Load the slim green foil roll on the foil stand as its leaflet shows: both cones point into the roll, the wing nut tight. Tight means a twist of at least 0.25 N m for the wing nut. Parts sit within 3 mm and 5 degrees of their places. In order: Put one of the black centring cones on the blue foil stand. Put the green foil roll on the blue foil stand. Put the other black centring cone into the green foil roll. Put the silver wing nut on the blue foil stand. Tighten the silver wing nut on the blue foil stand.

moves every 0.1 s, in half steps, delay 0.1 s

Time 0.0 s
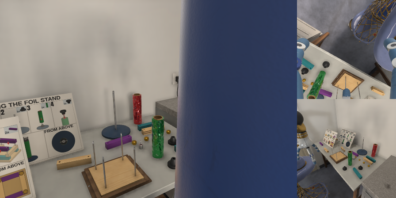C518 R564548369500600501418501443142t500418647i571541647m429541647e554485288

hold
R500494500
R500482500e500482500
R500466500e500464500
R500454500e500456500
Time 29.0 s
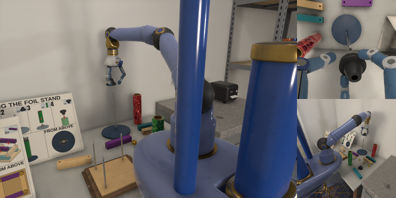C518 R451557513495600500401495491051t500470645i532514646m468514646e516501461

R514528482
R508524490
R502514496
R501506498
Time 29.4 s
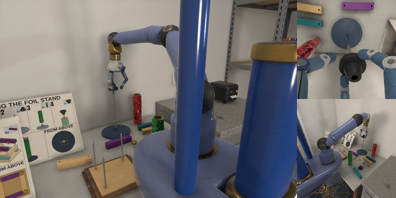C518 R454563509494600501401494491051t500470645i532514646m468514646e523499462

hold
hold
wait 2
R500502500
R500506500
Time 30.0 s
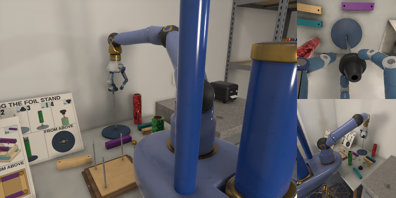C518 R454564509494600500401494491051t500470645i532514646m468514646e524499462

R500508500
R500508500
R500510500
R500508500
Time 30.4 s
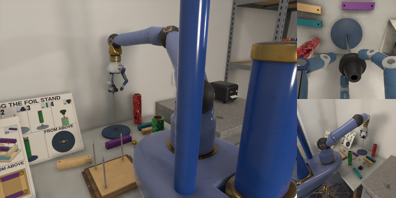C518 R454565509494600500401494491051t500470645i532514646m467514646e524500462

hold
hold
hold
R501502498
R501514498
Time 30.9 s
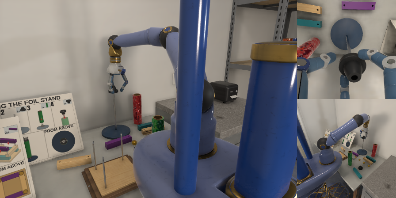C518 R454566509494600500401494491051t500470645i532514646m467514646e524500462

R501526498501500503500m511499497
R501534498500500506500
R503538497499500513500
R504542500496500520500i491499498
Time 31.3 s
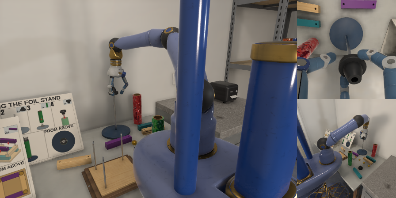C518 R454570509492600501401492491050t500470645i531514646m467514645e526501463

R505536498496500526500t500503500i491498498m514496498
R505528498497500529500t500506499i493497498m509496498
R503530497496500531500t500506499i494497499m507497499
R503532499496500531500t500505499i495497499m506497499
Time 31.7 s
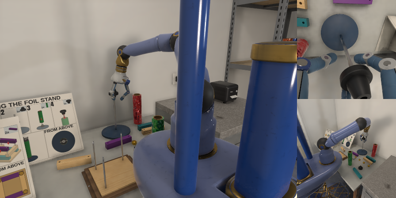C518 R454578509478597499403478492036t500472645i521512644m478512644e536505466

R503534499497500529500t500504499i496498499m506497499
R501546498499500519500t500504500i497498500m506497499
R501560498499498508500t500495503i509505504m493506504
R501568498m490508505
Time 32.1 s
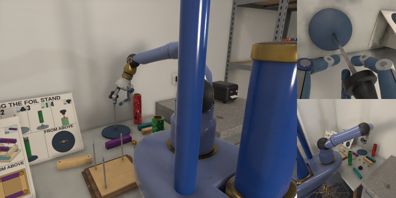C518 R454585509458591497409458493023t500478644i515509642m483509643e547513468

R501572498t500494502m490508504
R501574498i503502501m496503501
R501572498e490528509
R501572498m502499499e484518507
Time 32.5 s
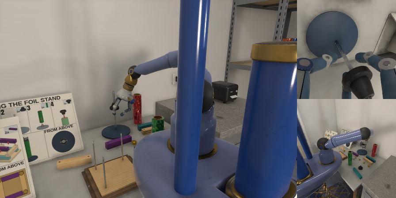C518 R454600509457590496410457492041t500473646i524514646m473516648e547521470

R500568500e482518506
R502556501m502498499
R501542498m502498499
R500530500m502499499
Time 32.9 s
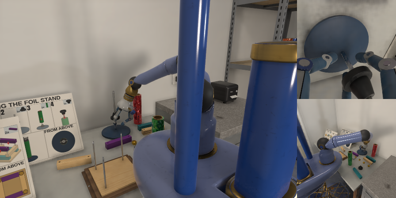C518 R454615509457590496410457492041t500472647i524514646m474515647e543526472

R500526500m503499500
hold
R501504498
hold
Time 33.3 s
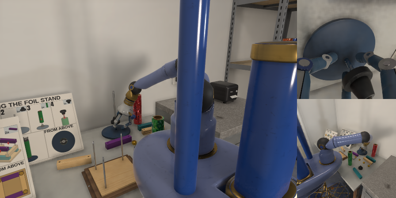C518 R454622509457590496410457492040t500472647i524514646m475514647e543529472

hold
hold
R502496501t500494500i505503500m497503499
Rt500489500i510506500m491507499
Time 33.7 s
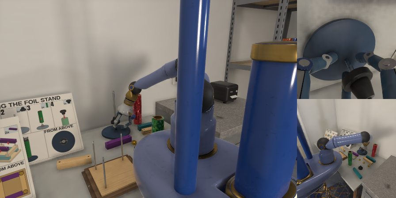C518 R454622509457590497410457492040t500472646i524514646m475514647e543529472

R503494499t500484500i514508500m485511499
R503494499t500485500i512507500m484510499
R504496502t500486500m491505500
R504496502t500489500m498501500
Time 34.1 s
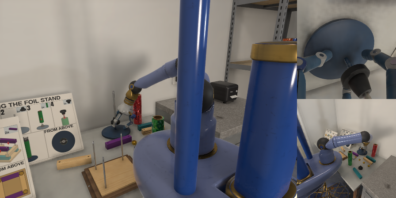C518 R454620509457590497410457492068t500460646i536521647m462523646e543528472

R504496502t500491500m501499501
R503496499
R503496499t500502500
R502494501t500505500
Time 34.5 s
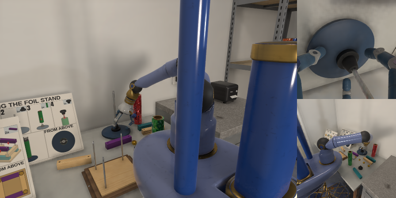C518 R455620509457590497410457492080t500449646i540523646m459524646e544528472

R500496500t500505501
Rm500499500
hold
Rt500501500
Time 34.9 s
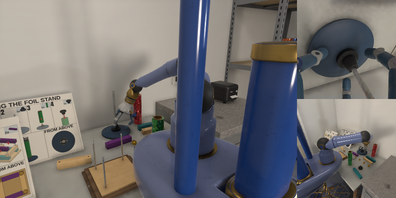C518 R455619509457590497410457492077t500453647i540523646m460523647e544527472

R500496500
R500480500
R502456501
R502426501
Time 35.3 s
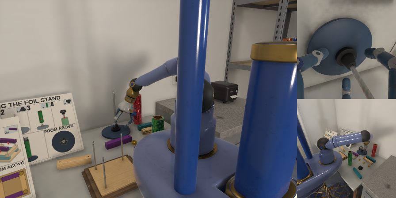C518 R455616509457590497410457492076t500454647i540523646m460523647e544527472

R504402502
R502386501
R502380501
R502378501
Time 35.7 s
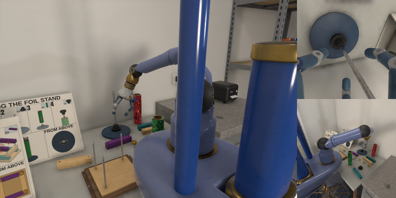C518 R456595509457590497410457492076t500454647i540523646m460523647e547516469

R502376501
R504376502
R507378499t500498500i502501500m499501500
R525400476501492498500
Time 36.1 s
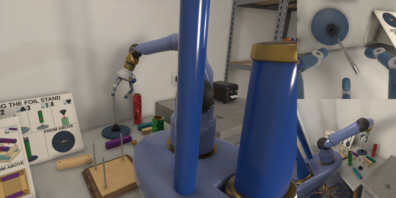C518 R457568509457590497410457492076t500454647i540523646m460523647e549504464

R548432451502480496500
R568474429500472494500
R578508415500466494500e571478460
R583524409500464494500
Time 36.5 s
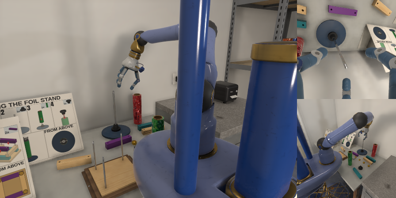C518 R468557497461592493411460478079t500452647i541524646m459524647e557495456

R586528406500462494500
R586528406500462494500
R584528407498462495500
R584528407497462497500
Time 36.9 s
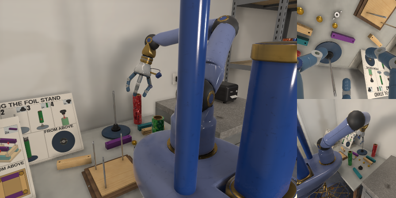C518 R484562480466593487417464457079t500452647i541524646m459524647e573492446

R583528409497462497500
R579526414497466497500e564522455
R569524422496468498500e556526458
R553518440496474498500e542522467
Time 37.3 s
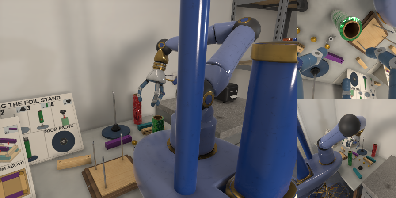C518 R503569458474594478432466435079t500452647i541524646m459524647e588495435

R536512459496482498500
R519506480
hold
R501500498
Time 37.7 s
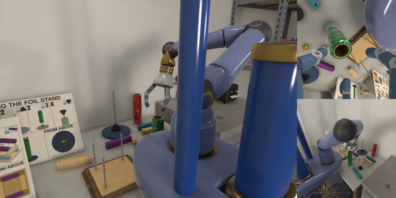C518 R510571451477594474439466428079t500452647i541524646m459524647e595498429

hold
R500502500
R499518502
R499536502498498499500
R500548500
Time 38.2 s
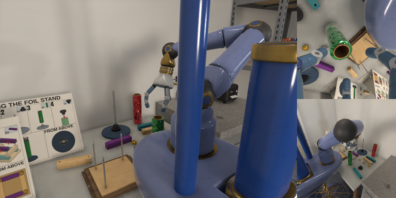C518 R510573451477594474439465429079t500452647i541524646m459524647e595499430

R500554500
R501554498
R501554498
R500550500
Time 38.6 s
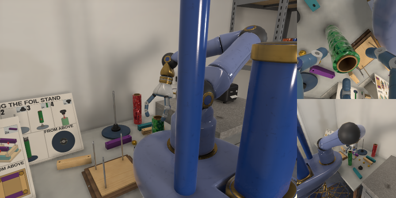C518 R510583451478594473440465428080t500452647i541524646m459524647e594503435

R500542500
R500522500
hold
R500500500
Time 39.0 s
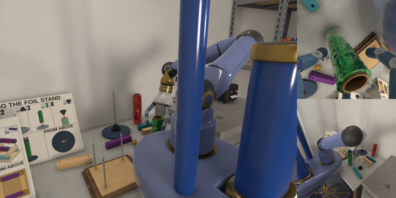C518 R510593451478594473440465428080t500452647i541524646m459524647e594506438

Rt500503500i498499500m502499500
Rt500505500i496498500m504498500
Rt500505500
Rt500505500i496497500m504497500
Rt500505500i496497500m504497500
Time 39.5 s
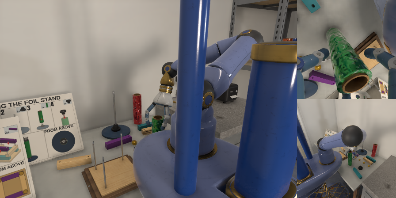C518 R510593451478594473440465428073t500456647i539522646m462522647e594506438

Rt500505500i496498500m504497500
Rt500505500i496498500m505498500
Rt500506500i496498500m505498500
Rt500506500i496498500m505498500
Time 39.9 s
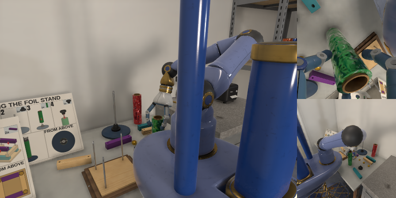C518 R510593451478594473440465428063t500461647i535520646m465520647e594506438

Rt500503500i496498500m505497500
Rt500499500i496498500m501499500
Rt500505498i495497499m505497498
Rt500513496i488493496m514492495
Rt500520493i480489492m522488491
Rt500520493i478488491m523487490
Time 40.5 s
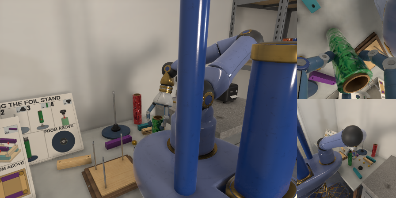C518 R510593451478594473439465428053t500466646i531517646m470517647e594506438

R500496500
R500480500t500517494
R499462502
R496448505500502500500
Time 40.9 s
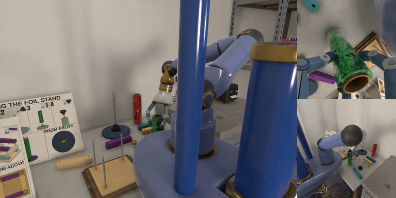C518 R510591451478594473440465428051t500468646i530517646m471517646e594505437

R488438512501506498500e496480490
R475434529501514498500e482474501
R460432544502522496500e464466513
R446430558500530496500e450460521
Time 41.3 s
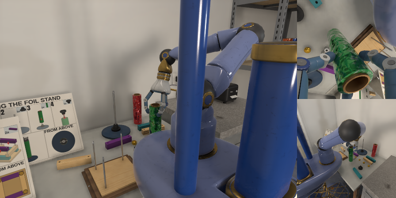C518 R506577455478594476434467433051t500468646i530517646m471517646e592500435

R437426565500534496500
R436424567502536496500
R436424567503534497500
R436424567503534497500
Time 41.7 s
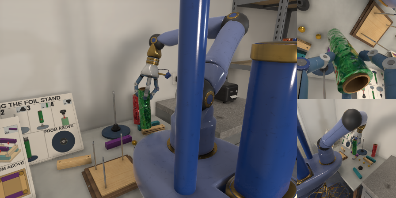C518 R493561469476595482418470451051t500468646i530517646m471517646e580490440

R435424568501536498500
R435424568501536498500
R436424567503536499500
R436424567504536500500
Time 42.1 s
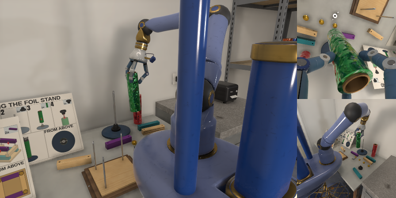C518 R479545483474596488408472474051t500468646i530517646m471517646e564484444

R437424565504534500500
R434424566506534500500
R434426566506534500500
R436438560507532503500
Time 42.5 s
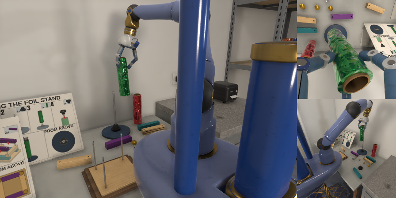C518 R465529498472596497404472498051t500468646i530517646m471517646e547481448

R438456555507530505500
R450480542505522509500
R463498528502514510500i477489491m522487491
R483504515502508505500
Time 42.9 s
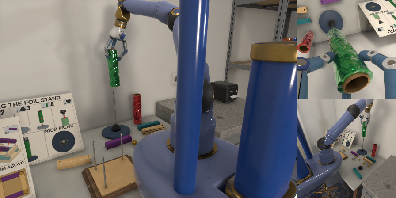C518 R454521507469595504406469514051t500468646i530517646m471517646e531484451

R496502505
R500500500502500501500
hold
R502500501
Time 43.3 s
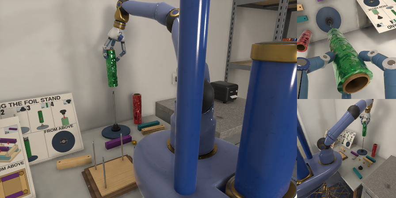C518 R451522509467594506407466517051t500468646i530517646m471517646e529485452

R502512501
R501530503497500501500
R501548503
R502564501
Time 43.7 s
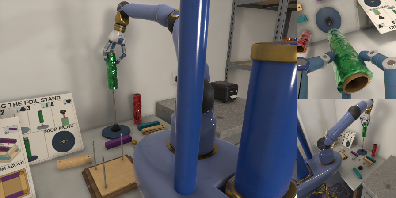C518 R451526510466594505407466517051t500468646i530517646m471517646e530486453

R503578499
R503586499
R503590499
R503590499
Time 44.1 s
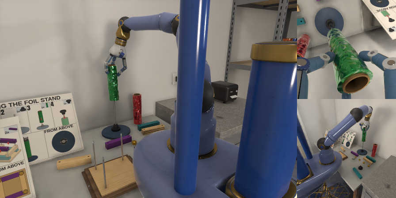C518 R451544510467594505407466517051t500468646i530517646m471517646e535489456

R503592499
R501590498
R502588496
R502580496
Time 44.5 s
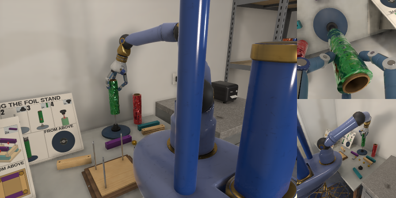C518 R451564510467594505407466517051t500468646i530517646m470517646e538495460

R501566498e497520512
R501548498e496514509
R503534499e497512507
R502528501e497512507
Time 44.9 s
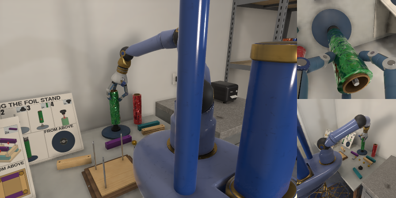C518 R451577510467594505407466517051t500468646i530517646m470517646e538500463

R503526499e500510506
R501524498e498508506
R501514498
hold
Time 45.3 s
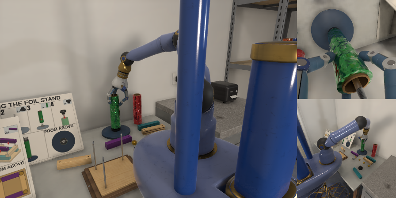C518 R451583510467594505407466517051t500468646i530517646m470517646e538502464

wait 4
R500500500m523489491
R500504500
R502508501
R502508501
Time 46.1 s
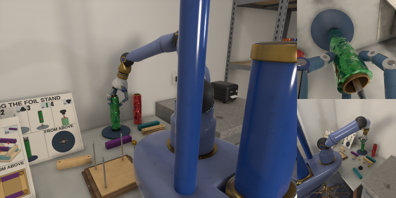C518 R451585510466594505407466517051t500468646i530517646m471517646e538503464

R500496500
R500496500
hold
hold
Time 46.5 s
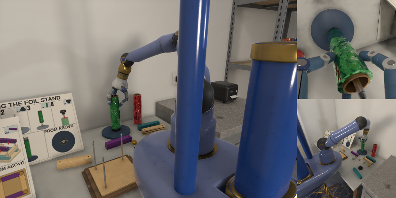C518 R451585510466594505407466517051t500468646i530517646m471518646e538503464

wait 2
R500500500t500510497i486493495m514492495
Rt500502500i497499500m503499500
Rt500499500i501500500m499500500
R501500498498500499500t500499500i501501500m499501500
Rt500498500i501501500m499501500
R500500500t500498500i502501500m499501500
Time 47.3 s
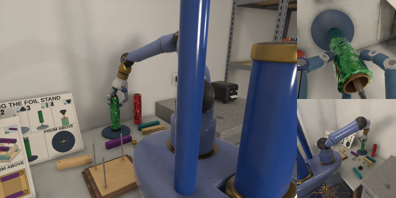C518 R451585510467594505407466517056t500466646i532518646m468519647e538503464

Rt500492500i506503500m494503500
Rt500490500i507504500m492504500
Ri505503500m494503500
hold
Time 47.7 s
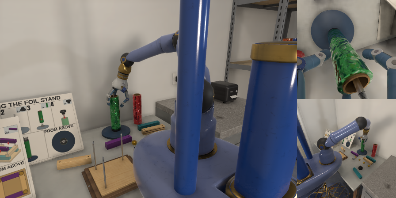C518 R451585510467594504407466517070t500458647i537521646m463522647e538503464

hold
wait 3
R500480500
R500458500
R500436500502500501500
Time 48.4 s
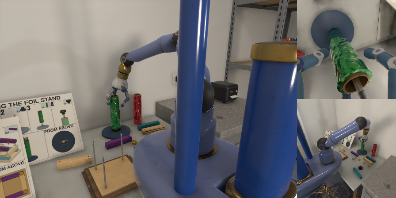C518 R451583510467594504407466517073t500456646i538522646m461523647e538502464

R499420502
R499410502
R504412500499500497500
R527438492497500486500
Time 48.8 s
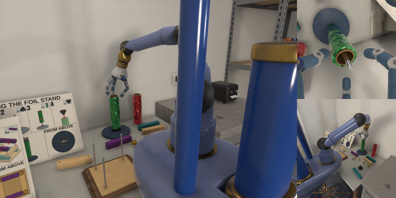C518 R451567510466594505408466517073t500456646i538522646m461523647e538496461

R555470482494502474500
R577514476491502464500
R588548471488502456500
R592566471487502453500
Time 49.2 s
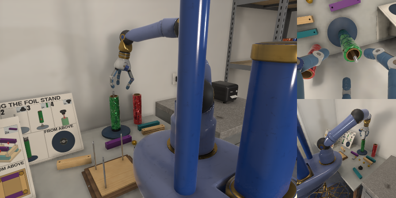C518 R462561506482598502403482519073t500455646i538522646m461523647e538491457

R591570468488504452500
R590570466489504452500
R587572462488504452500e486524518
R586576460488504452500e489542528
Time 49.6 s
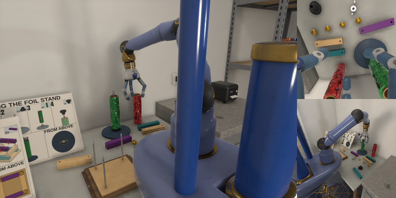C518 R482575499515599494404516521073t500455646i539522646m461523647e536491457

R583578461488504450500e491554533
R583578461488504450500e493568538
R581580460490502450500e491572537
R583582461489502452500e481568531
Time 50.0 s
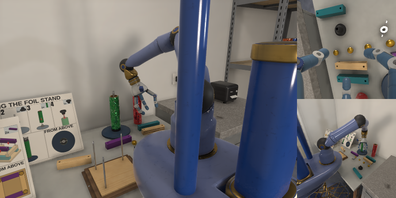C518 R501590491547587484416550522073t500455646i539522646m461523647e535502464

R582578463489502452500
R577572465490500457500
R567564469492500462500
R551550476493500471500
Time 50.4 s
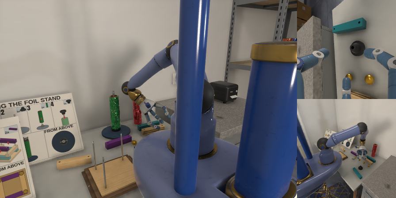C518 R518606483572565477437576518073t500455646i539522646m461523647e531515469

R533532483495500481500
R518516492498500488500
R508506497
hold
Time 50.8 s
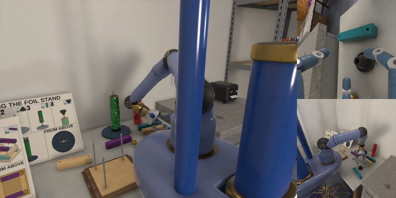C518 R527613479581552475450585515073t500455646i539522646m461523647e528524472

hold
R505518498
R511536494
R516542493
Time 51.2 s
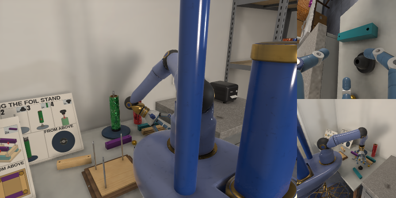C518 R527615479582551475451586515073t500455646i539522646m461523647e528525472

R515538495
R513532495501500503500
R510526496t500503500i498499500m502498500
R507516499t500508500i493496500m507496500
